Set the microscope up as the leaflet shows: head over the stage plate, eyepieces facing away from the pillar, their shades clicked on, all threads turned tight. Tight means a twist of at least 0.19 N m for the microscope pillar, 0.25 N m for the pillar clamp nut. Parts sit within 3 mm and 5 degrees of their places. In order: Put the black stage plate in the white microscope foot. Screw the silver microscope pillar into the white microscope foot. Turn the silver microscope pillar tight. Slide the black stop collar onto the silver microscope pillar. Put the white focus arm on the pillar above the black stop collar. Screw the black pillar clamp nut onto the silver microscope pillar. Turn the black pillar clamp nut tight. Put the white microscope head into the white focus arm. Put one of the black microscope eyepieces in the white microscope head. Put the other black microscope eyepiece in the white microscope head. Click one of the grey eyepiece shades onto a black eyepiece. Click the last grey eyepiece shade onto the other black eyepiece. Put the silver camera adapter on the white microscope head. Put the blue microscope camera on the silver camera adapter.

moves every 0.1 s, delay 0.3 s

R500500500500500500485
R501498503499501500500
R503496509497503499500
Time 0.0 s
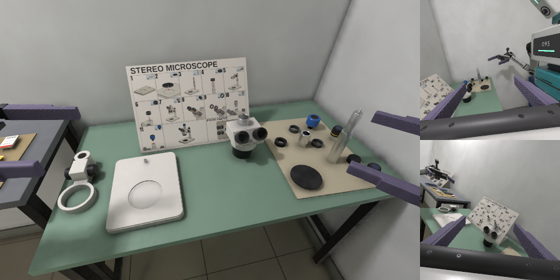C541 R570559320425507566563478574128e603601220 L441552313599507512512499401128e382579237

R506501518494505498500
R510511526491508497500
R511523530489510497500
R510533529488511497500
R509541526487512496500
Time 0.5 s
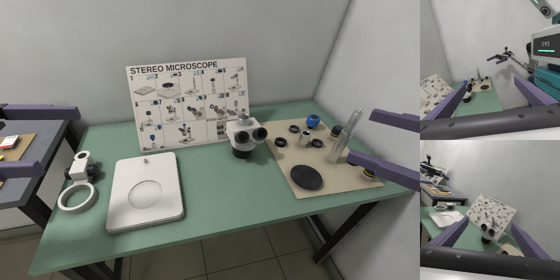C541 R572560326429513569567482572113e607599222 L441552313599507512512499401128e382579237

R507544522487512496500
R506546519486512496500
R505547517486512496500
R504547515487512496500
R503547513487512496500
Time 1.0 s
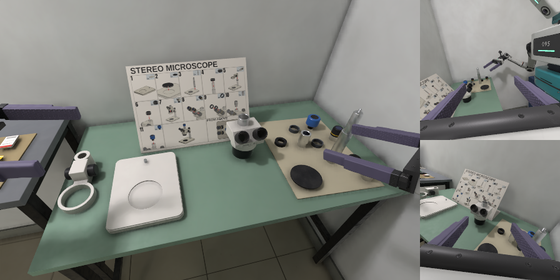C541 R577579340445534576579492560113e613594224 L441552313599507512512499401128e382579237

R502546511487512496500
R502544510487511496500
R501535508490509497500
R501524505493506498500
R500513501496503499500
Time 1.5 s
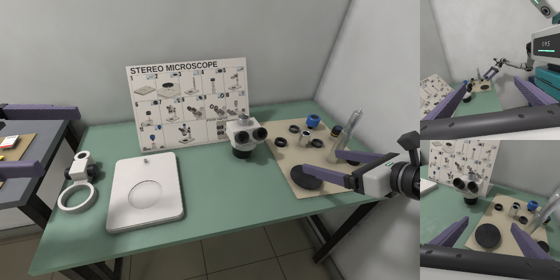C541 R578602347464555575590499544113e614593228 L441552313599507512512499401128e382579237

R500506500
hold
hold
R500500500
R498506503
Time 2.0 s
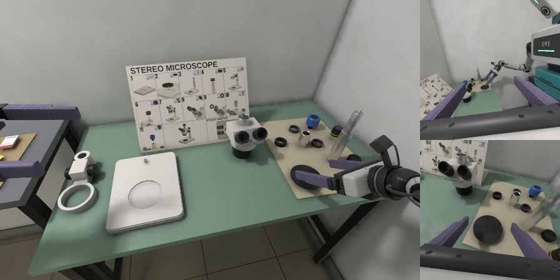C541 R578614350473564572594500535113e613595232 L441552313599507512512499401128e382579237

R496512505499500499500
R496517507
R496519508
R497515506
R498510504
R500505502
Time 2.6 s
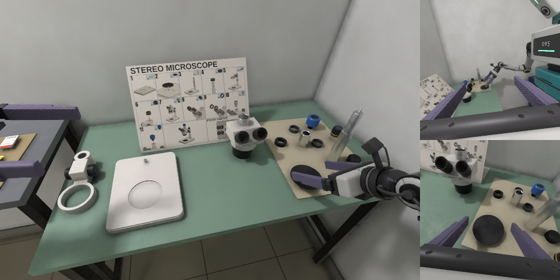C541 R577618351473565571593500535113e611596234 L441552313599507512512499401128e382579237

R500502501
hold
R500500500500500500460
R500500500500500500460
R500500500500500500460
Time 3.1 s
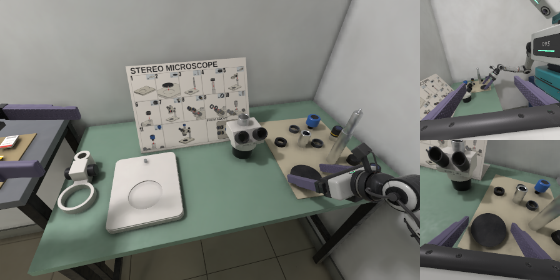C541 R576624354473565571594500535113e610598235 L441552313599507512512499401128e382579237

hold
R500500500500500500460
R500500499500500500490
R500500499500500500490
R500500500500500500490
hold
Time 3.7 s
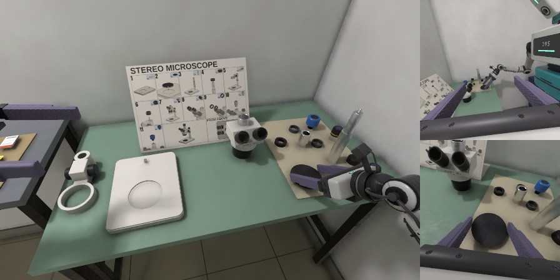C541 R576624354473565571594500535093e610598235 L441552313599507512512499401128e382579237

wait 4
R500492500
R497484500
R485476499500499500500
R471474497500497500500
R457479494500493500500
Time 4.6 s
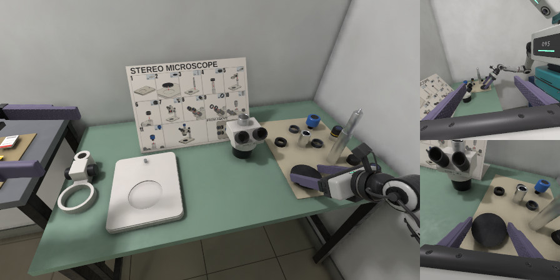C541 R576624354473565571594500535093e610598235 L441552313599507512512499401128e382579237

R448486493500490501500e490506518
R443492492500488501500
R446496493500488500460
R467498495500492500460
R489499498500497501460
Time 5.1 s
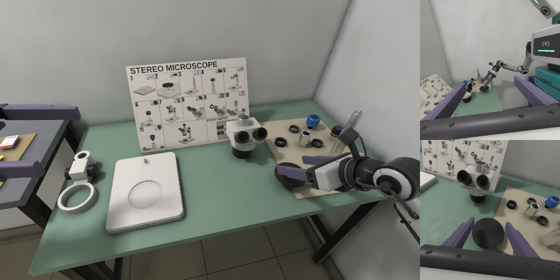C541 R558612352467565568590500544083e608599243 L441552313599507512512499401128e382579237

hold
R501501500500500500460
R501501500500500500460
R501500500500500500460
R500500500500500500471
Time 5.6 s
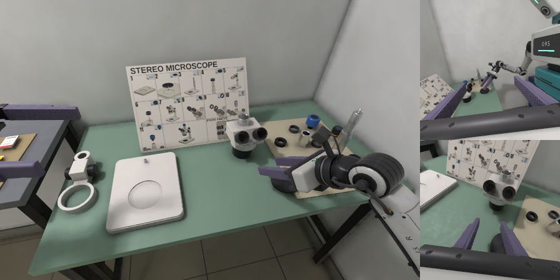C541 R544610349459565564584500554045e605600248 L441552313599507512512499401128e382579237

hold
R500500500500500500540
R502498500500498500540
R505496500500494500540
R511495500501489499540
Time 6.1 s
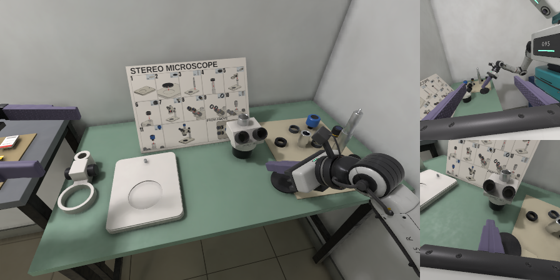C541 R544611349459565564584500554000e605600248 L441552313599507512512499401128e382579237

R517493500502485499540
R521495500502482499540
R523498500502481499540
R523504499502481499540
R522509499502481499538
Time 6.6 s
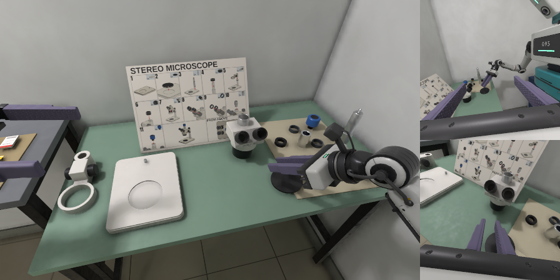C541 R548609349451565558575498566036e612594248 L441552313599507512512499401128e382579237

R519513499502481499500
R516515499502482499500
R512513499501486499500
R507510499501490499500
R503506499
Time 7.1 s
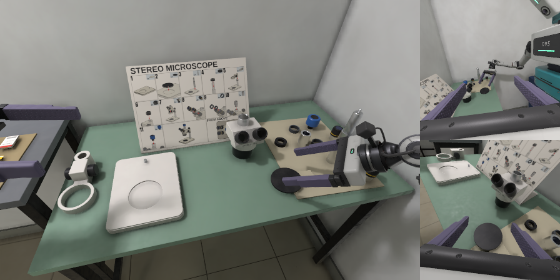C541 R560611349434564540547494588114e620586251 L441552313599507512512499401128e382579237

R501502499500499499500
hold
R500500500
hold
R497505502
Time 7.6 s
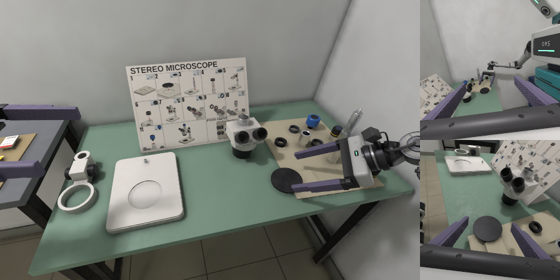C541 R564616349429564530533493594114e619585255 L441552313599507512512499401128e382579237

R493512503499500499500
R491517503499500498500e492508504
R491519504
R493517503
R495512502
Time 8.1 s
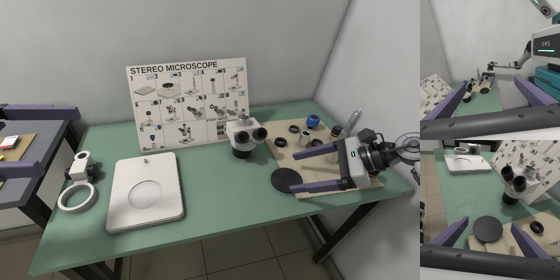C541 R562618349430565529532493594114e618586256 L441552313599507512512499401128e382579237

R497507501
hold
hold
R500499500500500500460
R500500500500500500460
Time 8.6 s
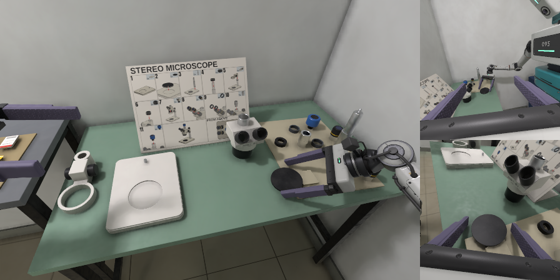C541 R559626350430566529532493594114e615589257 L441552313599507512512499401128e382579237

R500500500500500500460
R500500500500500500460
R500500500500500500490
R500500500500500500490
R500500500500500500490
hold
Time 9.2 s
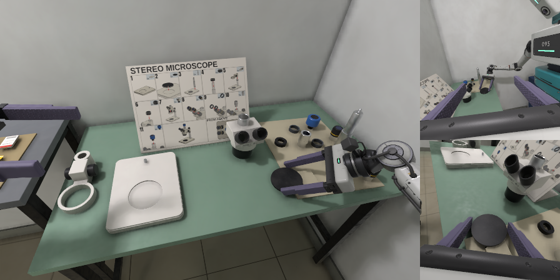C541 R559626350430566529532493594094e615589257 L441552313599507512512499401128e382579237

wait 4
R500492500
R498484500
R487476498
R473473496500500501500
R460478494500499502500
R451485493e487509509
R446490493500499503500e481513510
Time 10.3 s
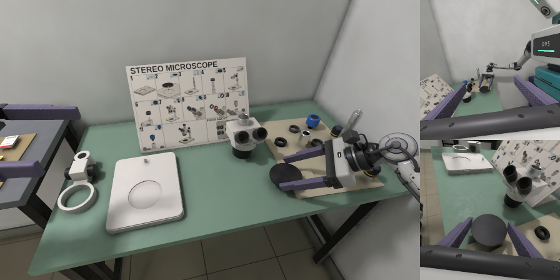C541 R555618350430566529533493594094e616588257 L441552313599507512512499401128e382579237

R444494492499499503500e480514511
R445497491499499503500e478514511
R445499492500499503500
R445500492500499503500
R445501492500499503500
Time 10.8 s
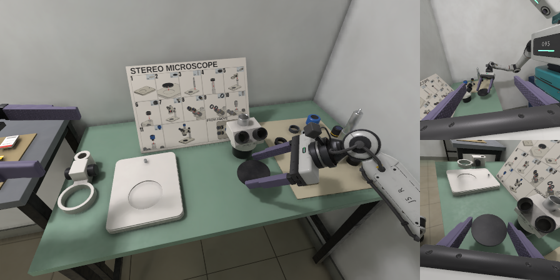C541 R527612346428563527531495595094e609592263 L441552313599507512512499401128e382578237

R446502492500499503500
R446503492500499503500e465514508
R446504492e462513506
R445504492499500502500
R446504492499500503500
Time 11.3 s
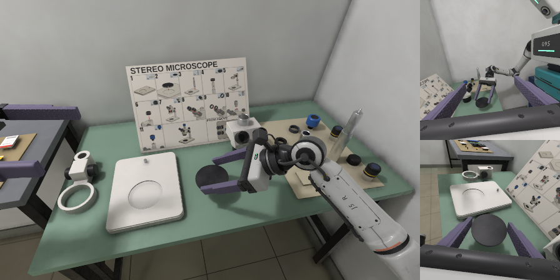C541 R497613341424560525530497595094e594599269 L441552313599507512512499401128e382579237

R446504492500499503500
R447504492500499503500
R451505492
R463504494500500502500e472503499
R477502497e481502498
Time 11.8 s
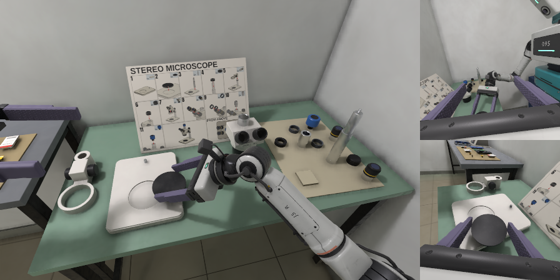C541 R467615337421557524528499596094e574604273 L441552313599507512512499401128e382579237

R490502498
R497501499
hold
hold
R500505501
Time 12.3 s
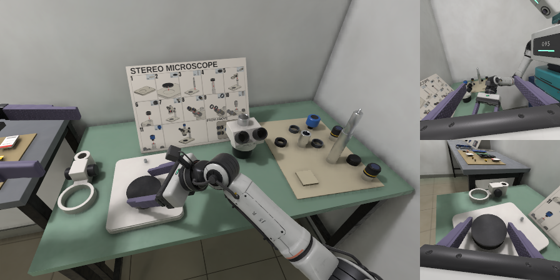C541 R453617334420555524528500596094e561605273 L441552313599507512512499401128e382579237

R500510502
R500512502
R500511501
R500507500
R500505500500500500517
hold
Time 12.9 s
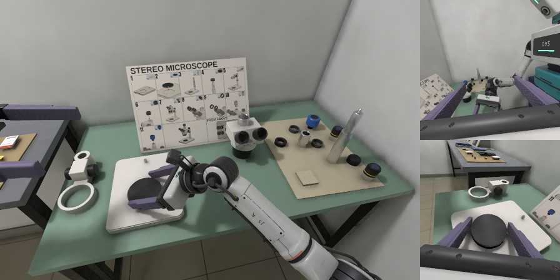C541 R453620335420555524528500596094e561606272 L441552313599507512512499401128e382579237

hold
hold
hold
hold
hold
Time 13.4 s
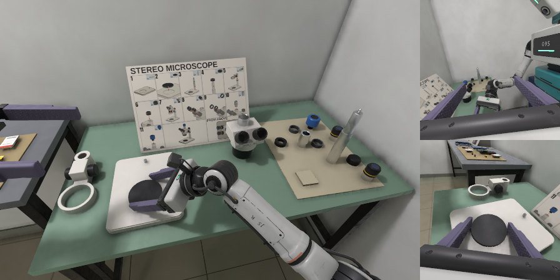C541 R452622335420554524528500596095e561606272 L441552313599507512512499401128e382579237

hold
R500497500
R500493500
R500493500
hold
hold
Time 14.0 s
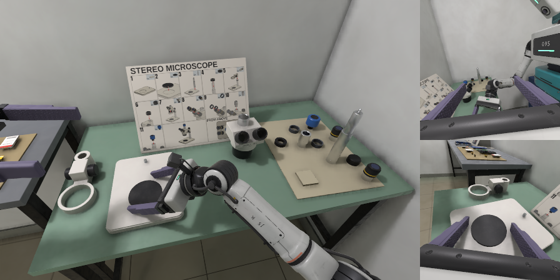C541 R452622335420555524528500596111e561606272 L441552313599507512512499401128e382579237

hold
Re506497506
Re518489518
Re526482527
R500500500e526478529
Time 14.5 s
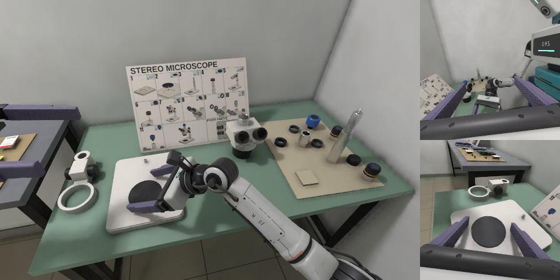C541 R452620335420555524528500596111e561606272 L441552313599507512512499401128e382579237

Re523475528
Re520473527
Re517471526
Re514470525
Re510469524
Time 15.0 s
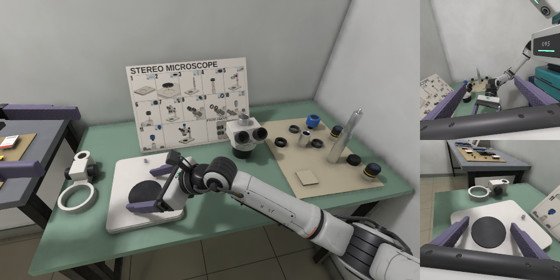C541 R452620335420555524529500596111e572596285 L441552313599507512512499401128e382579237

Re507468522
Re505467521
Re502468519
Re500469517
Re498469515
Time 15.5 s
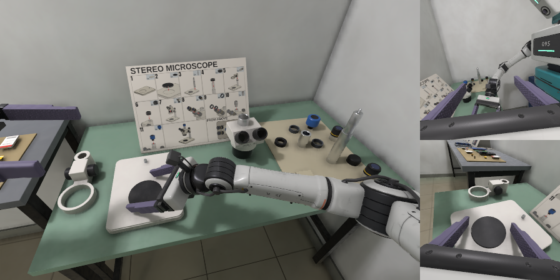C541 R452620335420555524529500596111e579580298 L441552313599507512512499401128e382579237

R501501500e496471513
Re495476510
hold
hold
R501499499
